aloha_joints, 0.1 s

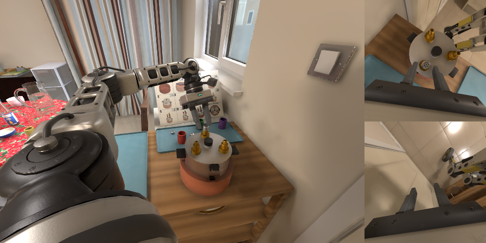R joints 83 117 -72 133 -80 96 -25, 211 -431 194, 0 0 -100, -66 75 0, 44. L joints 91 78 -88 82 -58 92 94, 416 396 191, -3 -53 -85, -100 4 1, 38. Torso joints 376. Base. Head 55 33. Camera 91 73 490, 48 69 -54, 82 -57 0
[1.591, 1.353, -1.534, 1.433, -1.019, 1.605, 1.635, 0.35, 1.442, 2.049, -1.262, 2.323, -1.392, 1.674, -0.429, 0.40, 0.376, 0.000, 0.000, 0.000, 0.959, 0.568]

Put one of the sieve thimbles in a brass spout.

[1.591, 1.353, -1.534, 1.436, -1.019, 1.605, 1.637, 0.35, 1.442, 2.049, -1.263, 2.323, -1.393, 1.674, -0.429, 0.40, 0.376, 0.000, 0.000, 0.000, 0.959, 0.568]
